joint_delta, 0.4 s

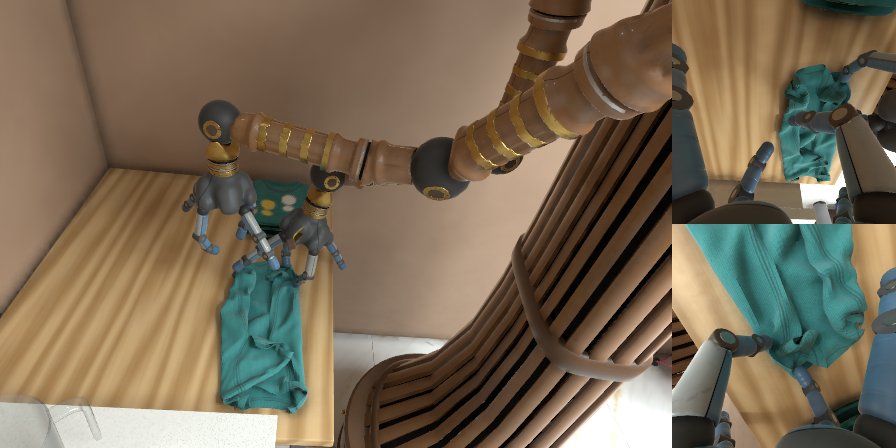R joints -25 -8 6 96 7 -74 78, 515 -70 27, 21 18 -96, 51 -86 -5, 53, tips 0 -37 179, 146 0 158, 0 36 179, -146 0 158. L joints -59 34 56 74 -31 -95 63, 657 -14 152, -3 6 -100, -54 -84 -4, 51, tips 0 36 179, 146 0 157, 0 -35 179, -146 0 158. Torso joints 625. Camera 410 694 827, 1 -77 -63, -99 -11 12

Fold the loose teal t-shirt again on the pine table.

R500501500496500503499501t500500500i500500500m500500500r500500501 L500500500500500500500501t500500500i500500500m500501500r500500500
